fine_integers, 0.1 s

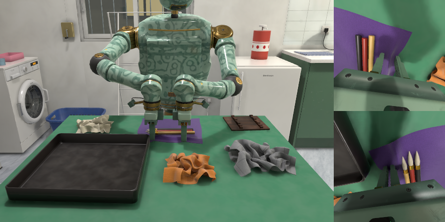R 529 -69 14, 0 -1 -100, -100 -2 0, 8. L 526 57 13, 1 0 -100, 100 3 1, 30. Base. Camera 1461 57 479, -93 -7 -36, -7 100 -1
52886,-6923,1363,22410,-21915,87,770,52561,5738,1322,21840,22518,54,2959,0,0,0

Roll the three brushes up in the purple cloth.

52801,-6986,1108,22372,-21888,58,450,52435,5756,1065,21865,22556,-10,2928,-4,9,0
